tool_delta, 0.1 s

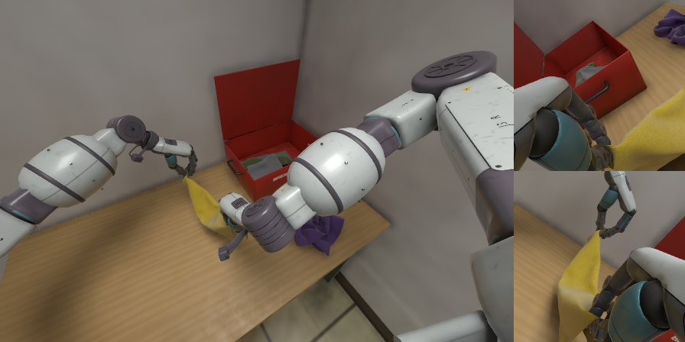R -72 551 318, -8 99 13, -51 -15 85, 0, tips 21 52 151, 31 69 154, 6 66 153. L -276 551 546, 1 100 1, -87 1 -50, 0, tips 23 -51 152, 31 -69 154, 6 -64 152. Base. Head -12 45. Camera 1546, 0 71 71, 100 0 0

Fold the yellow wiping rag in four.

R499502490500500499500t503522491i498483493m500495498 L501497473500501500500t501477490i498517493m500504498 B500500500
